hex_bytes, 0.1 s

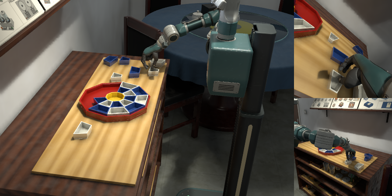R 41 884 1909, 0 100 0, -99 0 17, 14, tips 15 32 124, 23 62 125, 6 62 125, -10 40 66, -22 39 60. Base. Camera 944, 1 49 87, 100 -3 0

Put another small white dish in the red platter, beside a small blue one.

803802841800800800D9A800800800800800800800800800800800800800800800800800800
